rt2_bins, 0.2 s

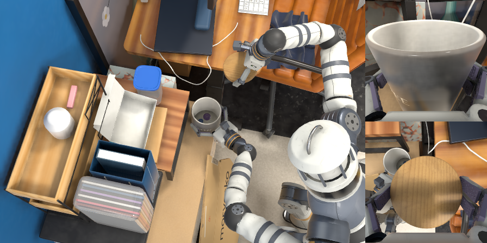R 413 -371 829, 37 -1 -93, -4 -100 0, 113. L 512 -267 605, 79 -57 -22, -59 -81 0, 110. Camera 397 367 2205, 11 -35 -93, -98 -22 -3

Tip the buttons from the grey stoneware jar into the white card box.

0 128 128 128 128 128 128 64 128 128 128 128 128 128 64
